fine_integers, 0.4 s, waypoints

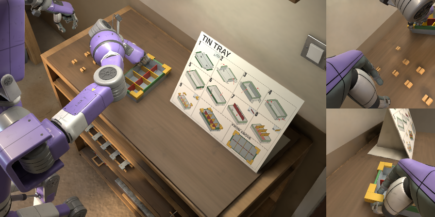R 658 22 62, 53 6 -85, 8 -100 -2, 8, tips 15 31 124, 16 63 126, 7 45 66, -10 41 59. L 496 291 148, 0 -1 -100, -95 31 0, 14, tips 15 -26 124, 15 -68 126, 6 -43 74, -10 -40 66. Base. Camera -17 -835 1184, 40 44 -80, 73 -68 -1
65836,2160,6165,-29786,-1049,-8492,827,1533,3065,12449,1581,6334,12564,659,4450,6642,-1002,4149,5886,49632,29088,14753,18429,-25381,48,1443,1513,-2614,12442,1532,-6766,12565,635,-4349,7419,-984,-3995,6572,0,0,0

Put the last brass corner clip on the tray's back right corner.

65842,2169,6192,-29784,-1049,-8499,1285,1540,2744,12446,1498,6646,12577,664,4445,6995,-1000,4016,6437,49631,29085,14754,18427,-25381,48,1441,1526,-2598,12444,1522,-6743,12559,627,-4367,7352,-987,-4023,6527,9,-7,0
